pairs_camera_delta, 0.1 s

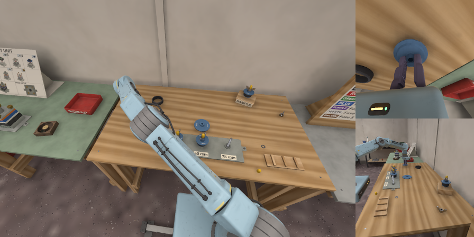R -250 -22 835, -1 66 75, -79 45 -41, 16. Base. Camera 653, 0 -66 -76

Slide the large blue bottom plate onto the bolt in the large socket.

position x=+27 y=-5 z=-21 rotation rx=+0.0 ry=+2.0 rz=+2.3 grip=-16 | base forward=+0 left=+0 turn_left=+0.0
